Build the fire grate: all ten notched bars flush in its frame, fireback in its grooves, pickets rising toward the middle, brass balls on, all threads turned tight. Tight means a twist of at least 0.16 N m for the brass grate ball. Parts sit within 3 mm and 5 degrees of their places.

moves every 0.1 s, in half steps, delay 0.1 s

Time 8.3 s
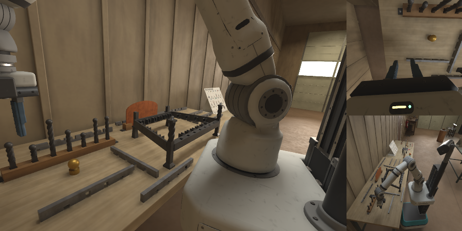C515 R418538326500600500551500586033e496429338

hold
R499500506
R496500518500496500500
R489500545500488500500
R482498575500480500500
R477498601500472500500
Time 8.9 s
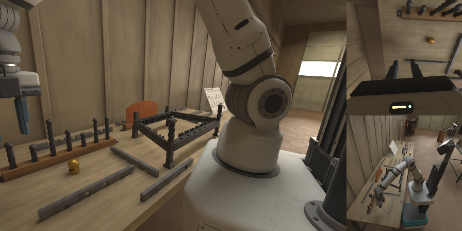C515 R417538333500600500546500589033e495430341

R472500617500468500500
R469500622500468500500
R470500622500468500500
R471498623500466500500
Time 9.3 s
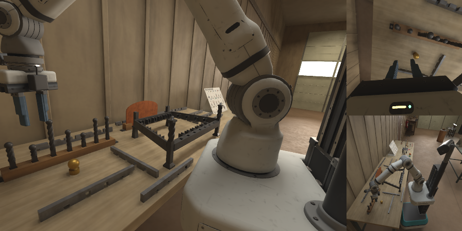C515 R411538357500600500525500597033e490433352

R471500623500466500500
R470508620500468500500
R472518612500470500500
R478530589502474501500
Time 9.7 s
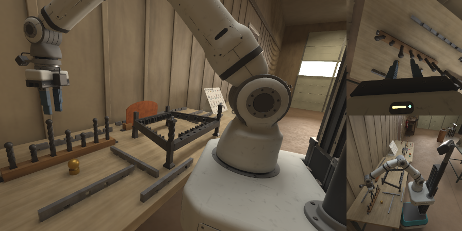C515 R405539383500600499501501600033e485440364

R485538563502482501500
R492530533502490501500
R496518514
hold
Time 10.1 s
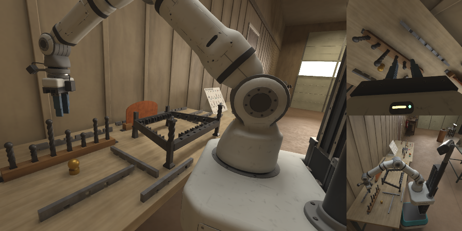C515 R402545395500600500489500599033e481445369

hold
hold
R501502503500498500500
R500508511500492500500
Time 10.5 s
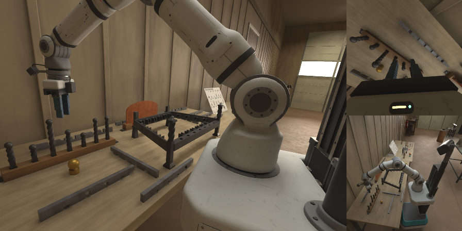C515 R402546395500600500489500599033e481445369

R496522529500476500500
R492536547500460500500
R491548564500446500500
R490556572500438500500
